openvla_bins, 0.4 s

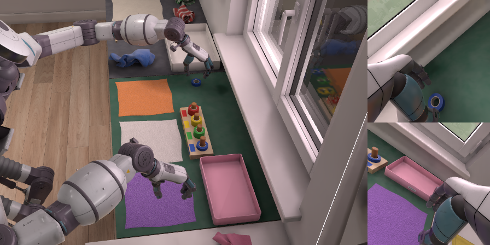R -41 239 1423, -4 72 69, 99 -8 15, 62, tips 21 17 153, 30 99 154, 6 99 155. L 63 -236 2021, -5 72 69, -100 -7 0, 62, tips 22 -17 153, 30 -99 155, 6 -99 155. Base. Camera 1287, 4 -72 -69

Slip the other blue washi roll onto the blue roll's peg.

128 128 128 128 128 128 133 128 128 128 128 128 128 128 128 128 129 134 135 128 128 128 133 128 128 128 128 128 128 128 128 128 128 128 128
